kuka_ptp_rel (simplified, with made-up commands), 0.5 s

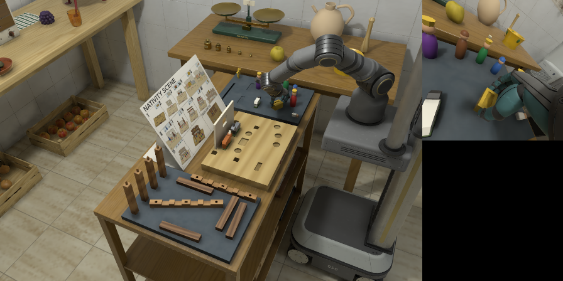R joints -48 48 -42 109 -6 51 144, 428 -42 48, 21 -13 -97, -55 -84 -1, 42, tips 13 11 105, 18 64 105, 3 65 105. Torso joints 525. Base. Camera 35 1281 1052, 37 -65 -67, -89 -45 -5

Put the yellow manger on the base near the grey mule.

PTP_REL {A1 -1.62, A2 -2.22, A3 -1.10, A4 0.76, A5 -1.08, A6 1.17, A7 -0.43}
GRIP(27.0)
SET_thumb({thumb_x -0.1, thumb_y 5.2, thumb_z 0.1})
SET_index({index_x 0.0, index_y 2.1, index_z 0.1})
SET_middle({middle_x 0.5, middle_y 2.4, middle_z 0.2})
